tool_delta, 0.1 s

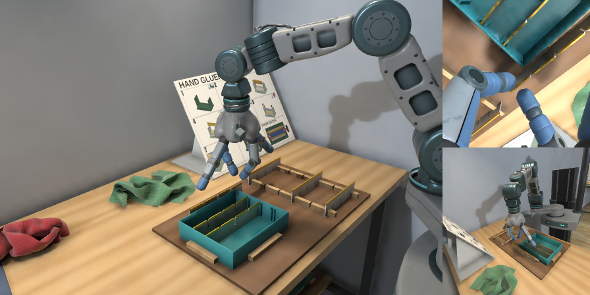R 37 402 813, 3 100 2, -72 1 69, 8, tips 0 -13 157, 124 0 138, 0 14 157, -124 0 138. Camera 497, -1 38 92, 100 2 0

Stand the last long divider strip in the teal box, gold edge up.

R488516510500500501499t500500500i500500500m500500500r500500500
